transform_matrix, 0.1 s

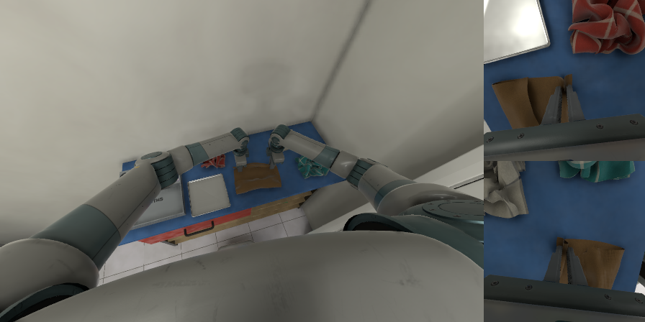R 555 -276 793, 1 0 -100, -100 8 -1, 13. L 574 -100 793, 0 0 -100, 100 -3 0, 12. Base. Head -12 58. Camera 123 -16 1611, 51 -11 -85, -21 -98 0
right matrix: -0.083 -0.997 0.009 0.555 -0.997 0.083 -0.001 -0.276 0.000 -0.009 -1.000 0.793; gripper: 0.013
left matrix: 0.028 1.000 0.005 0.574 1.000 -0.028 -0.002 -0.100 -0.001 0.005 -1.000 0.793; gripper: 0.012
base: 0.000 0.000 0.000
head: -0.210 1.014

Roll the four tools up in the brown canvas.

right matrix: -0.083 -0.997 -0.002 0.550 -0.997 0.083 -0.007 -0.276 0.007 0.002 -1.000 0.789; gripper: 0.010
left matrix: 0.028 1.000 -0.005 0.568 1.000 -0.028 0.001 -0.098 0.001 -0.005 -1.000 0.789; gripper: 0.009
